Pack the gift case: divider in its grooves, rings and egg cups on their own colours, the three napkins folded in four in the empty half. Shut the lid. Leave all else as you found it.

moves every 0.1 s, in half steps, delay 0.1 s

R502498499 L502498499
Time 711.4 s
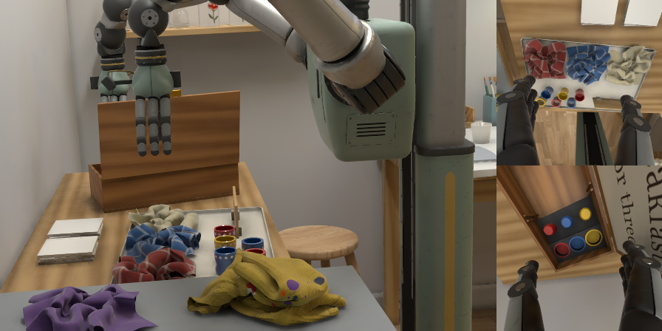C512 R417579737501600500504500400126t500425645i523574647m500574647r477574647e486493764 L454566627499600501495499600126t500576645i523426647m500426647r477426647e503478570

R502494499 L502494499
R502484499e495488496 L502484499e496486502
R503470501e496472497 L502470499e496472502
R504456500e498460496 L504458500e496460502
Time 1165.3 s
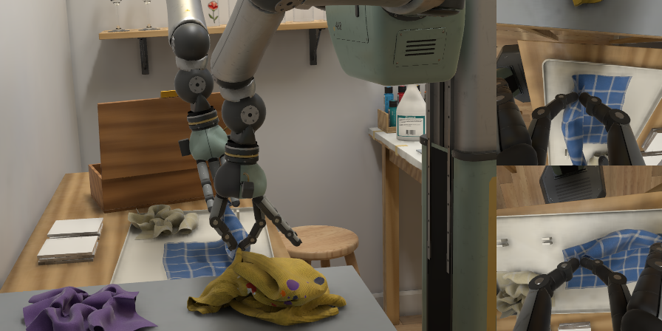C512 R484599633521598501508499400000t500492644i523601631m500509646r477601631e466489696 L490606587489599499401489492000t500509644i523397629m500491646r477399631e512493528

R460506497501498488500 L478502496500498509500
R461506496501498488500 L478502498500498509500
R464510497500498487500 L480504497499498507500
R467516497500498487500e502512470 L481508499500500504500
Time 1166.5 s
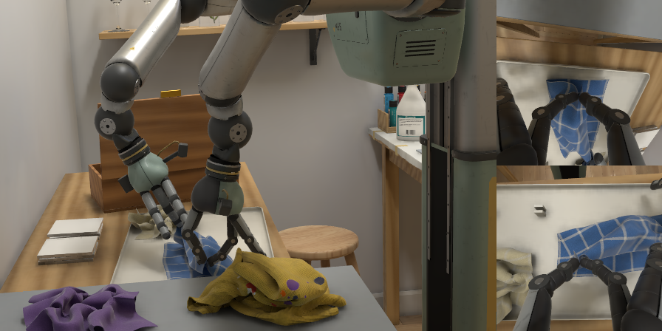C512 R462609631549587502510497401000t500492644i523601631m500509646r477601631e468501678 L476612585477597499403477489000t500509644i523397629m500491646r477399631e512497529

R487522500500500491500 L494512501e502520499
R487518498499500494500 L494510501
R496512502500500496500
L499498503
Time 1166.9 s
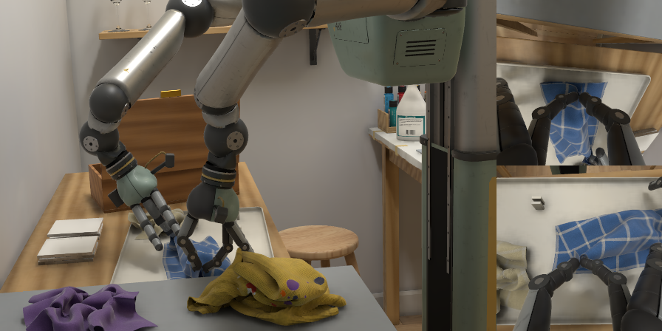C512 R458614630555583502510496401000t500492644i523601631m500509646r477601631e472509668 L474615584476597499404476488000t500509644i523397629m500491646r477399631e512501528

hold
hold
hold
R501498502
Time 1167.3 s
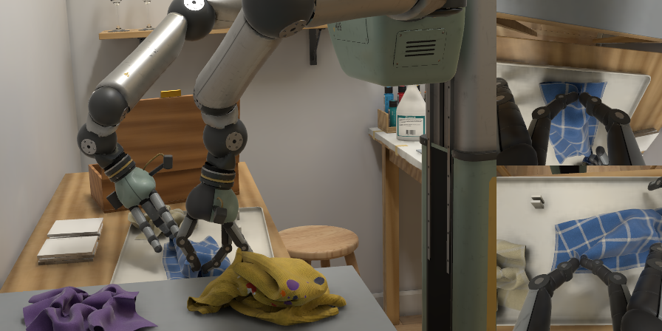C512 R458614630556583502510496401000t500492644i523601631m500509646r477601631e472509667 L474615585476597499404476488000t500509644i523397629m500491646r477399631e512501528

hold
hold
hold
hold
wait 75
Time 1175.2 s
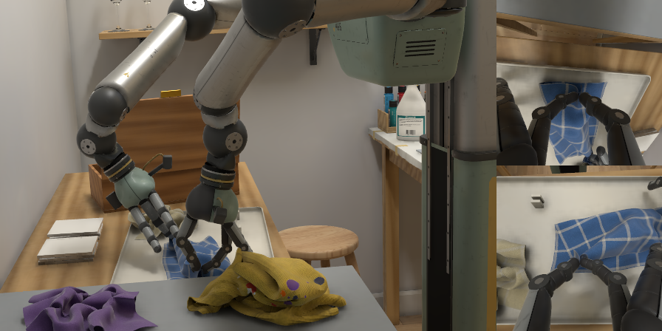C512 R457614630556583502510496401000t500492644i523601631m500509646r477601631e473509667 L474615584476597499404476488000t500509644i523397629m500491646r477399631e512501528

hold
hold
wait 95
R519486506500500504500 L508492502499500498500
R533472507499500512500 L515486503500500496500
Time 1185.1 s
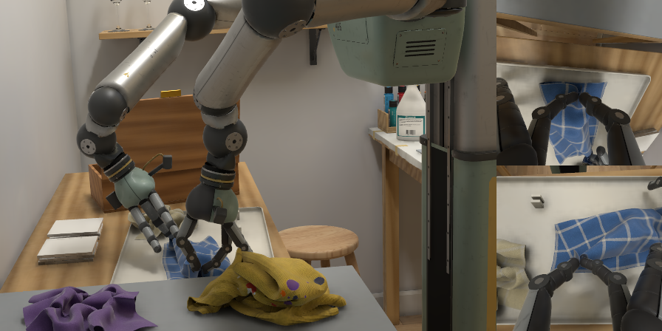C512 R458614630556583503510496401000t500492644i523601631m500509646r477601631e473509667 L474615584476597499404476488000t500509644i523397629m500491646r477399631e512501528

R536464508500500516500 L519482506499500494500
R536464508500500516500 L517480507499500494500
R537464505499500514500 L519480506501500493500
R536466503499500514500 L521482505501500493500
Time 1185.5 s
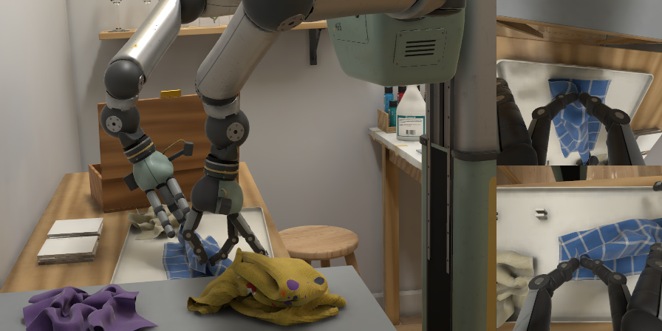C512 R465607631546589502511497401000t500492644i523601631m500509646r477601631e467501682 L477611585480598499403480489000t500509644i523397629m500491646r477399631e512499528

R536468503500500516500 L522480504499502494500
R537468505500500516500 L521478505500502496500
R539468504499502514500 L523476506501500493500
R540470506499502514500 L525478505501500493500
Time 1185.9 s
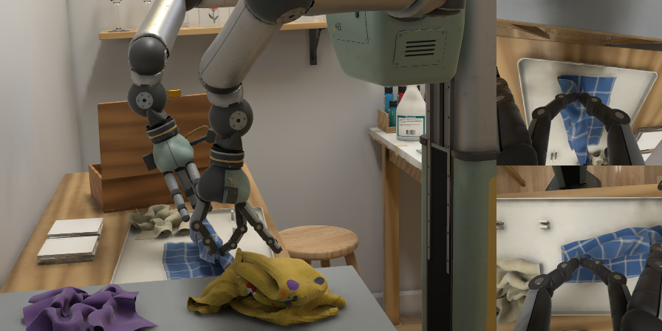C512 R473600632534594502511498401000t500492644i523601631m500509646r477601631e466495692 L482607586485599499402485489000t500509644i523397629m500491646r477399631e513497527

R538476507500502513500 L525480505499502494500
R537480505499500512500 L525484505500502496500
R534490504498500510500 L523492506500500496500
R531496504500500509500 L522498502500500496500
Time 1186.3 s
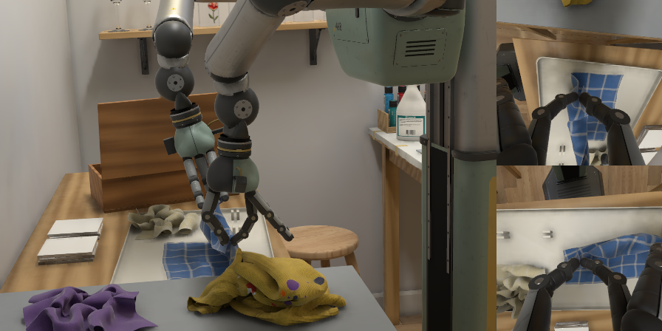C512 R480596633525597501510498401000t500492644i523601631m500509646r477601631e465491698 L488603587489599500401489490000t500509644i523397629m500491646r477399631e514494527

R530504502501500506500 L522504502
R528508501500500504500 L520506503501500497500
R523508501499500503500 L515506503
R515508503 L510504502
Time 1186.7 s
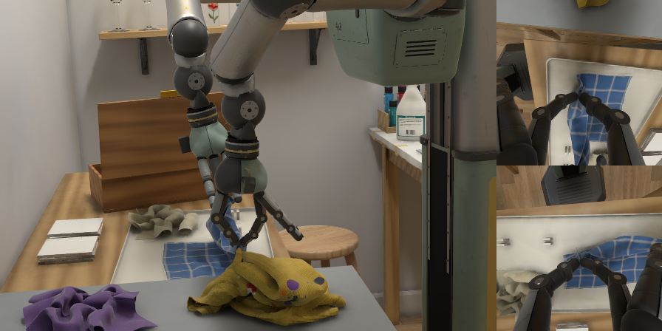C512 R486597633521598501510499401000t500492644i523601631m500509646r477601631e465492698 L492604587492600500401492490000t500509644i523397629m500491646r477399631e514495526

R504506503499500498500 L503500501499500503500
R494502501501500493500 L494496501498500505500
R484502500501500488500 L487496500499500507500
R477506499500500487500 L483498498499500507500
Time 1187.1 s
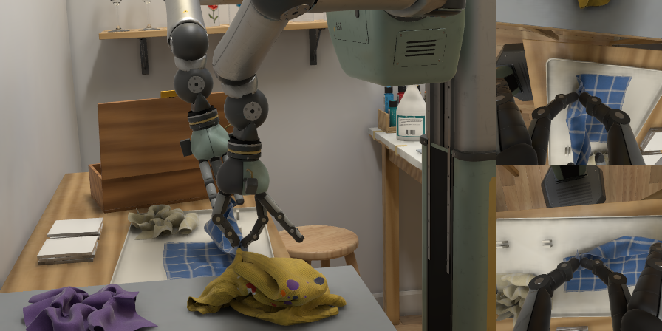C512 R486598633524597501510499401000t500492644i523601631m500509646r477601631e465493698 L491605587489599499401489490000t500509644i523397629m500491646r477399631e514495526

R472512499501500486500 L482504496500500509500e498496501
R468518499500498484500 L480508497500500509500e496502502
R468524499499498482500e500514475 L481512499500498509500
R468528499499500482500e502518470 L483516498499498507500
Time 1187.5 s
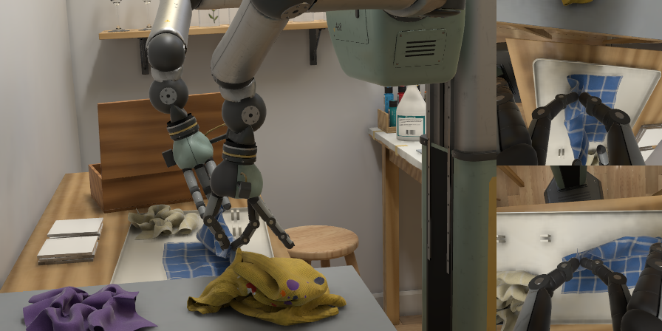C512 R480602633535594501511498401000t500492644i523601631m500509646r477601631e465496696 L486606586483599499402483490000t500509644i523397629m500491646r477399631e514495526

R470528498499500482500e501524463 L483516498499498507500
R472530499501498481500e507532453 L483518498499500507500
R472528499501498481500 L483516498499500507500
R474526498500500484500 L485514497501500506500
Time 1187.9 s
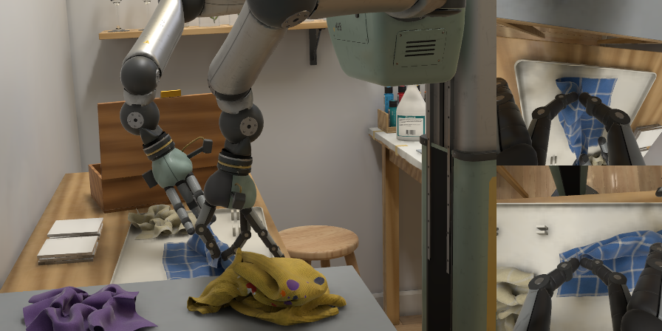C512 R473608632548588502511497401000t500492644i523601631m500509646r477601631e466501689 L482610586478598499403478489000t500509644i523397629m500491646r477399631e514498527

R475526500500500484500 L485514497500500504500
R478524501501500481500 L486514499
R479522500501500481500 L486514499499500503500
R478520498500500484500 L487512498500500504500
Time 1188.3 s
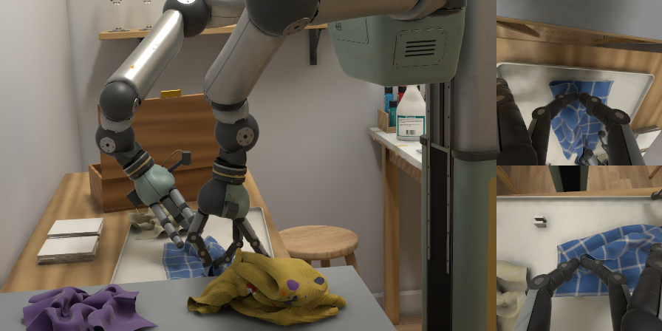C512 R467614632560580503510496401000t500492644i523601631m500509646r477601631e469508675 L478613585476597499404476489000t500509644i523397629m500491646r477399631e514501527

R487510498 L493506499
R497500499
L502498504
hold
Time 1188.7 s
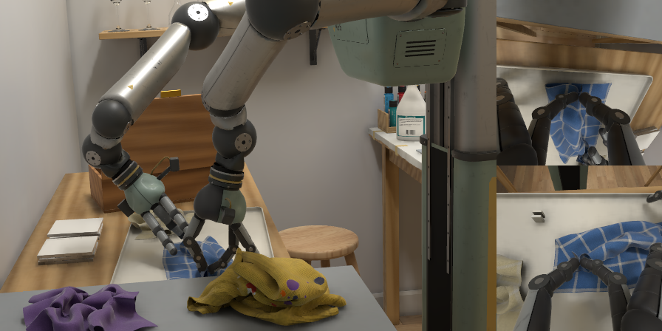C512 R465616631564576503510495401000t500492644i523601631m500509646r477601631e474514664 L477615584474597499404474489000t500509644i523397629m500491646r477399631e514502527

hold
hold
hold
hold
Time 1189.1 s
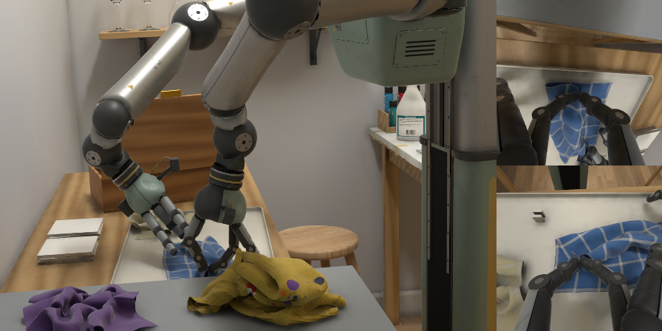C512 R465616631564577503510496401000t500492644i523601631m500509646r477601631e474514664 L477615584474597499404474489000t500509644i523397629m500491646r477399631e514502527

hold
hold
hold
R504498503
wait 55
R517486507500502509500e477478542 L511488503499500498500
R529470507500502516500e460456583 L519478506500500496500
R529458507498500522500e463456592 L522474507500500496500
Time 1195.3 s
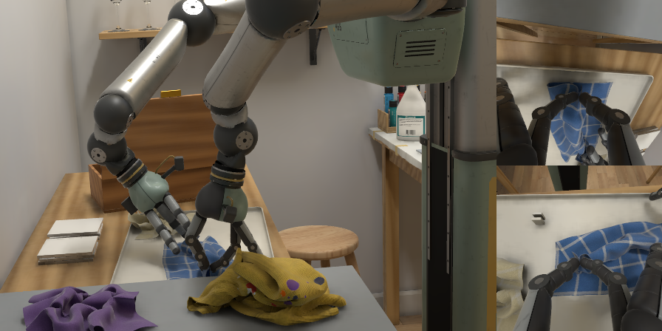C512 R467614631561579503510496401000t500492644i523601631m500509646r477601631e472512668 L478614584475597499404475489000t500509644i523397629m500491646r477399631e514501527

R531460506499500523500e475464579 L522474507500502496500
R529462503499502523500e482462564 L522476504500502496500
R532464501500502521500e490464549 L524478503
R538468502500502521500 L526480502499502498500
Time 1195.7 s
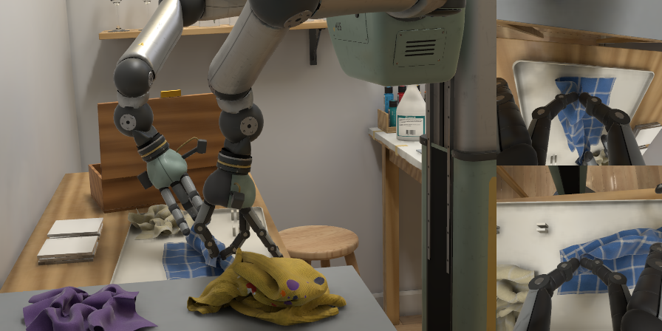C512 R472606632547588502510497400000t500492644i523601631m500509646r477601631e466503687 L483609585478598499403478490000t500509644i523397629m500491646r477399631e514498526

R541472505500502521500 L527482504499502498500
R544474506498500522500 L531484506
R546476505498500522500 L531486506
R545482503499502519500 L530490505498502501500
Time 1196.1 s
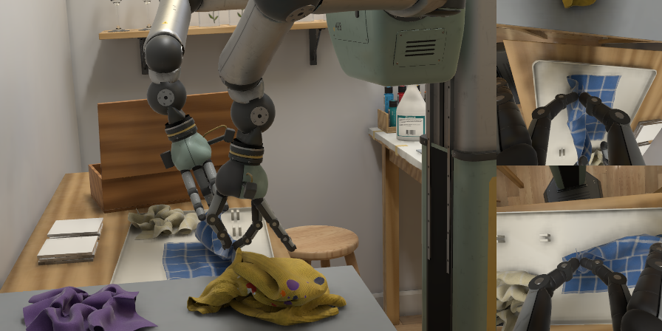C512 R481601633532595501509498400000t500492644i523601631m500509646r477601631e465497696 L489605586479598499403479491000t500509644i523397629m500491646r477399631e515496525

R545486503501502518500 L530494502
R547494502501502518500 L530500502499502503500
R548500504500502516500e501494488 L529504503499502507500
R548508504499500514500 L529508503500502509500
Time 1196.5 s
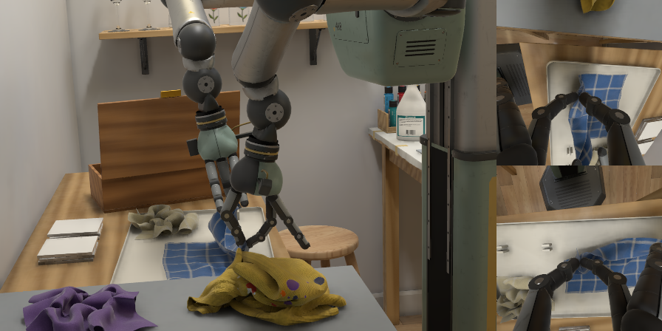C512 R490599633518598501508499400000t500492644i523601631m500509646r477601631e465495698 L495605586477597499403477492000t500509644i523397629m500491646r477399631e516496524

R548512504499500514500 L529510503500502509500
R548516504500502513500 L527512504498502510500
R542516502499502512500 L525512505498502510500e506532499
R539520502499502512500 L522514504498500510500e510540493
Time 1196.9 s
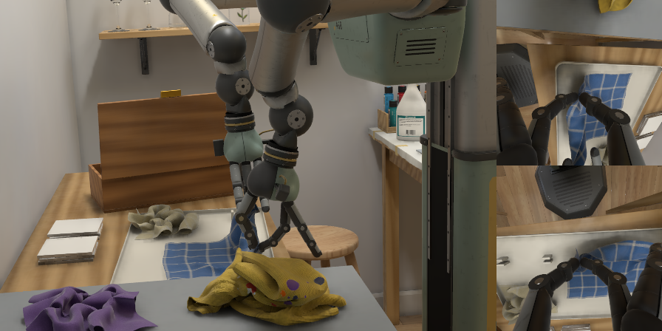C512 R500601634508600500507500400000t500492644i523601631m500509646r477601631e465496693 L500607587470595499405470494000t500509644i523397629m500491646r477399631e517500523

R538524502499502512500 L522514502498500510500e515542490
R536524503498500510500 L519512501498502510500e517538486
R533526503500500509500 L519514501499502512500e522536486
R533528503500502509500 L518514504499502512500e523536483
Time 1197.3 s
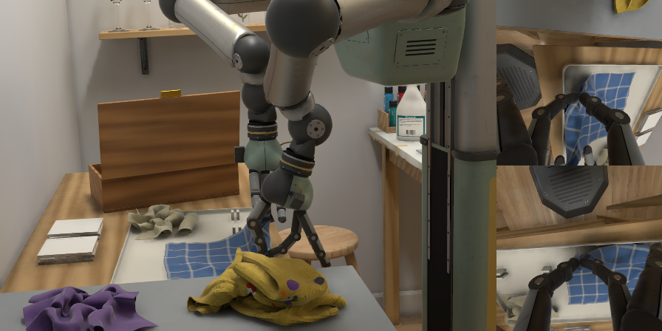C512 R507607634500600499506499400000t500492644i523601631m500509646r477601631e466501686 L504610587463593498407463495000t500509644i523397629m500491646r477399631e520508521

R530526502499502507500 L515512503498502510500e525536484
R526524502499500507500 L515512503500500509500
R522524502499500507500 L514512504500500509500
R520522503498500505500 L514512504500500509500
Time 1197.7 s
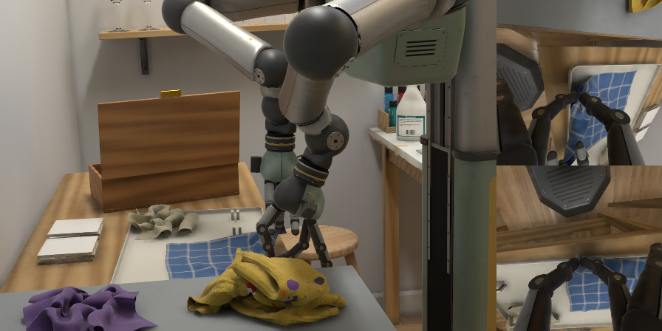C512 R513613634494600500505500400000t500492644i523601631m500509646r477601631e468506678 L507614587457590498410457496000t500509644i523397629m500491646r477399631e525516518

R518520504500500504500 L511512503499500507500e534514479
R513512502499500503500 L506504503e525510487
L504500503
hold
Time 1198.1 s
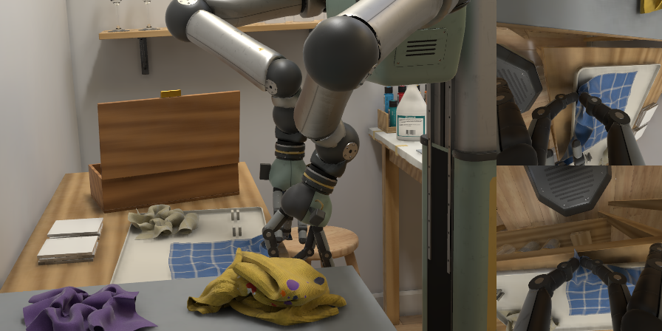C512 R516616634492600499505500400000t500492644i523601631m500509646r477601631e470510673 L509616587453588498412453496000t500509644i523397629m500491646r477399631e531519515

hold
hold
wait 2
L502496504
hold
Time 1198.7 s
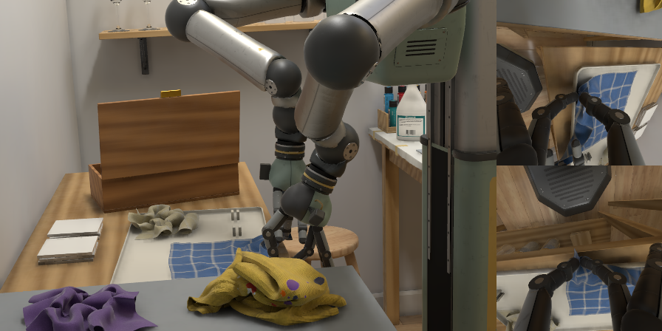C512 R516616634492600499505500400000t500492644i523601631m500509646r477601631e470510674 L509616587453588498412453496000t500509644i523397629m500491646r477399631e532519515

hold
L501500502
hold
Rt500493501i500502498m500505501 L504500503t500507501m500496500
R502500504t500488501m500510501 L508500502t500512501m500491500
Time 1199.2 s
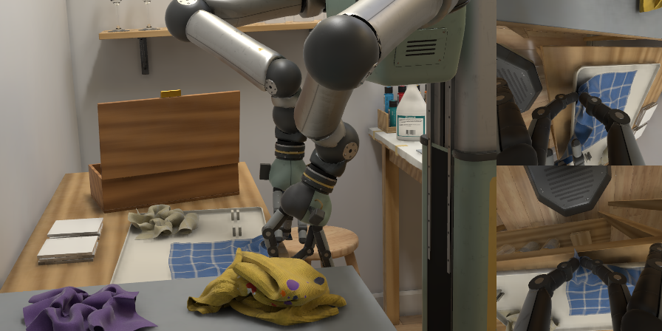C512 R516616634492600499505500400000t500491644i523601631m500509646r477601631e470510674 L509616587453588498412453496000t500509644i523397629m500491646r477399631e532519515

R501502506t500484501m500514501 L511500503t500517501m500486501
R504500507t500486500m500512500 L513500502m500487500
R504498507t500488500m500511500 L517500502499500498500t500511500m500489500
R503496505m500508500 L520496503501500497500t500508500m500492500
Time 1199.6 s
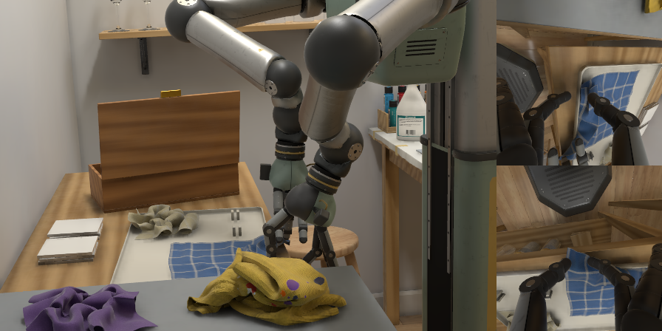C512 R516616635492600499505500400027t500477645i523603629m500522647r477601631e470511674 L511616587453588498412453496027t500524645i523397629m500478646r477399631e532519515

R501494506501498497500t500495500m500505500 L521494505500500496500
R500492504501494497500 L520492503499500494500e500528504
R498486505501488497500 L514486504500500491500e492524511
R497480506500480496500 L505478502501500488500e478508519
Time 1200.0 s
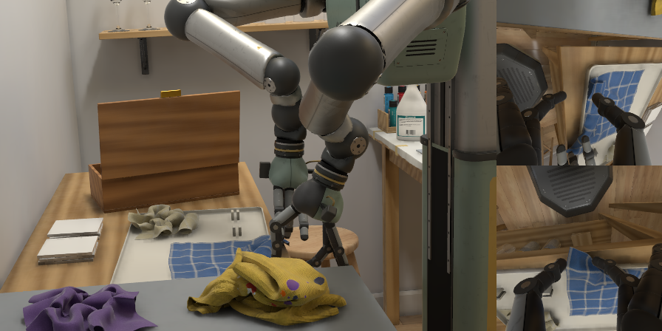C512 R516615636493600499508500400039t500471645i523603629m500528647r477601631e470510675 L515615588457590498410457496039t500530645i523397629m500472647r477399630e533523515

R494474506502474495500 L497472499500500487500e461486521
R492472506502470495500 L492470498498500488500e451462522
R489472506502468495500 L489468497498498488500e451442519
R487474505502468495500 L487470498499498485500e465438512
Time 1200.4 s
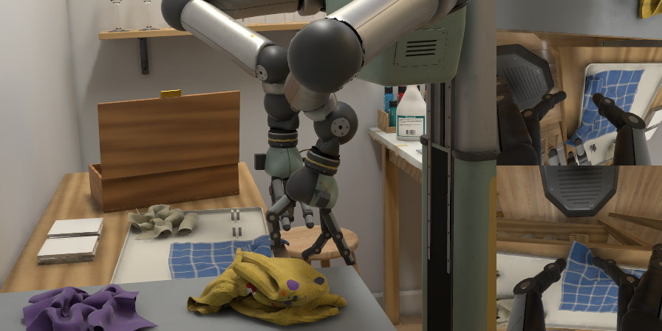C512 R514610637497600499528500404040t500471645i523603629m500528647r477601630e468505679 L515609587465594499406465496040t500530645i523397629m500472647r477399630e527520519

R485478506501466497500 L486476499499500485500e483454502
R480482506502466499500 L482482501500500487500e495472496
R480488504502466499500 L480488501501500488500e500478496
R478492505500466500500 L479494500500500491500
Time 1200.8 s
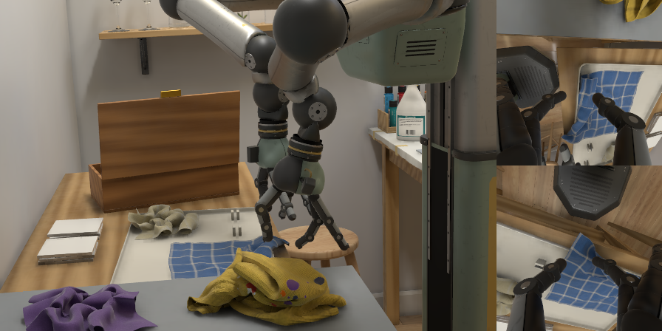C512 R510606638500600500551500414040t500471645i523603629m500528647r477601630e467499683 L511605587475597499403475495040t500530645i523397629m500472647r477399630e522510520

R474494507500464500500 L478496501500500491500
R474496507500466500500e498480517 L478496501500500491500
R474496507500466500500 L477496499500500491500
R476496506500466500500 L478496498500500491500
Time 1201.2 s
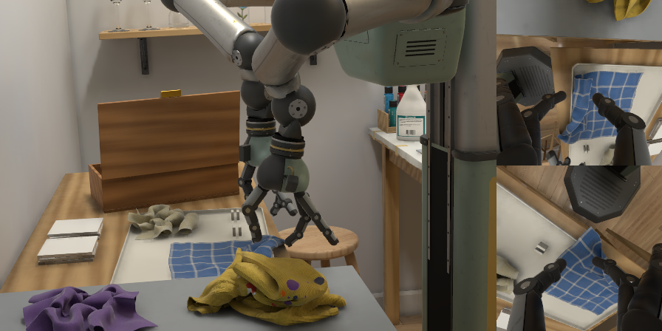C512 R505605638500600500572500431040t500471645i523603629m500528647r477601630e466495687 L506604586482598499402482495040t500530645i523397629m500472647r477399630e522507519

R476496506500466500500 L479498500500500491500
R476498506500466500500 L479500500501500493500
R476502506500464500500 L478502501501500493500
R476506506501464502500 L479504500501500493500
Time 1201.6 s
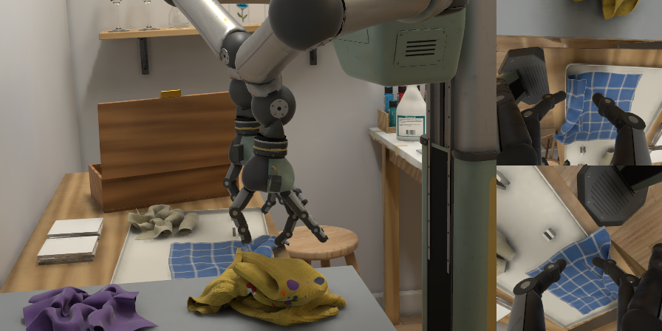C512 R499605639501600500588499452040t500471645i523603629m500528647r477601630e466492691 L501604586488599499401488495040t500530645i523397629m500472647r477399630e521506520

R476508506501466502500 L480506501501500493500
R477508503500466500500 L482508501501500493500
R477510503500466500500 L482508501501500493500
R477512503500466500500e501496502 L482508501501500493500
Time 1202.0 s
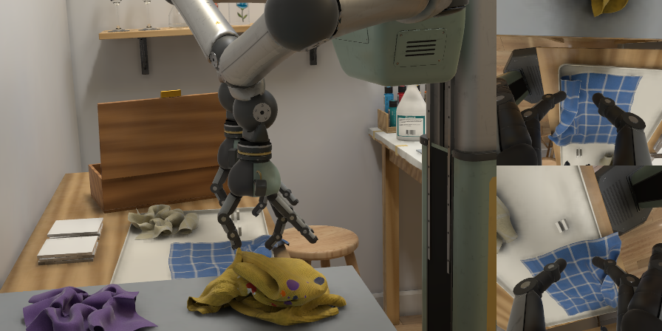C512 R494607640500600500597500477040t500471645i523603629m500528647r477601630e466492693 L497606586494600500400494496040t500530645i523397629m500472647r477399630e520506521

R480512504500466500500e500494500 L482510501501500493500
R480512504498466501500 L481510499499500494500
R484508504498472501500 L487508500500500496500
hold
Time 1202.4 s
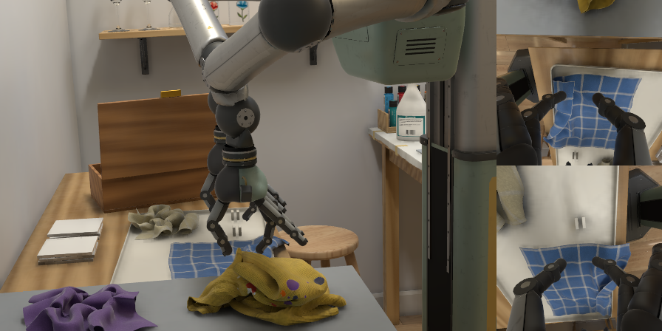C512 R489610641500600500600500502040t500471645i523603629m500528647r477601630e466491694 L493608585499600500400499496040t500530645i523397629m500472647r477399630e518506523

L500498500
R503500501
hold
hold
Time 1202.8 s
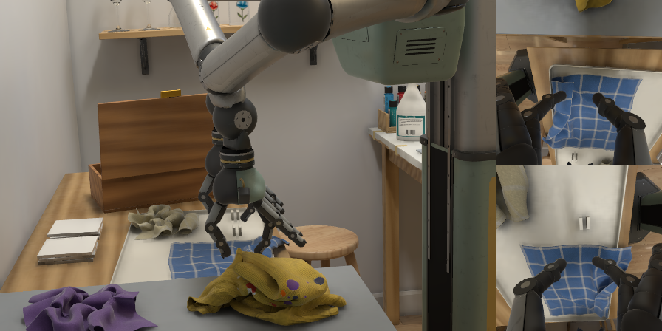C512 R488610641500600499600500505040t500471645i523603629m500528647r477601630e466491694 L492608585500600500400500496040t500530645i523397629m500472647r477399630e517507524

hold
hold
L502500499
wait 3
R503510501500502500500 L500510500493500499500
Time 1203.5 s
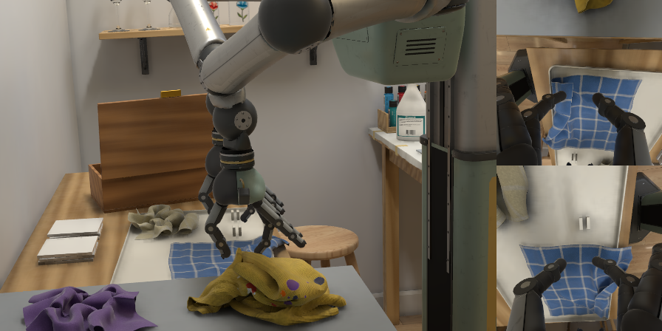C512 R488610641500600499600500505040t500471645i523603629m500528647r477601630e466491694 L492609585500600500400500496040t500530645i523397629m500472647r477399630e518507523

R504522498 L499522498487502500500
R504526498500504500500 L499524498485502501500e466504539
R502524499500504500500 L500524496485502501500e467496536
R503522501 L499520498488504502500e472498533
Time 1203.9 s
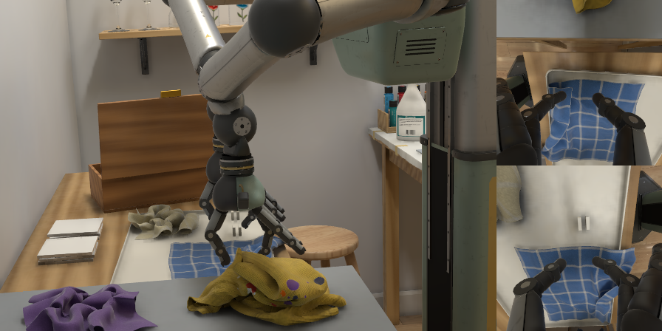C512 R489614640501600500600499503040t500471645i523603629m500528647r477601630e466494693 L492613584500600493400500496040t500530645i523397629m500472647r477399630e513508528

R502520499500502500500e499528503 L502520499489504501500e476500531
R504520498e499534507 L502518499491502500500
R503518501e500532509 L503518501493502499500
R501510502 L503510501
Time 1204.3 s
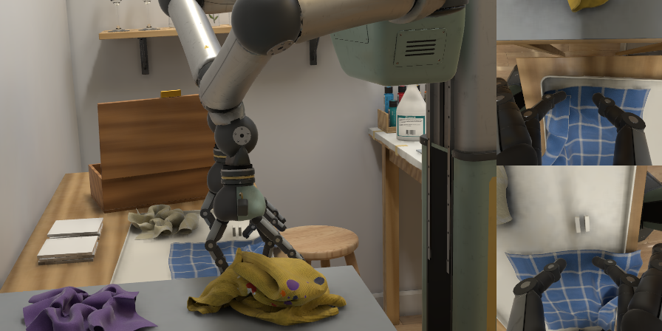C512 R489619640501600500600499501040t500471645i523603629m500528647r477601630e465500693 L492617583499599484400499499040t500530645i523397629m500472647r477399630e508508535

L501502502498500501500
hold
hold
R503502501 L503502501
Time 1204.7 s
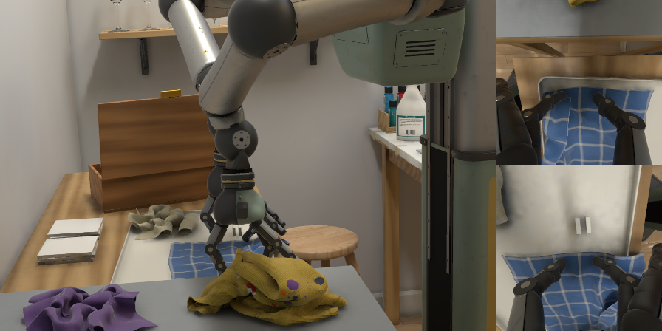C512 R489620640501600500600499501040t500471645i523603629m500528647r477601630e465502694 L492619584499598483400499499040t500530645i523397629m500472647r477399630e507509536

R503504501 L504504503
R503504501
L503500501
hold
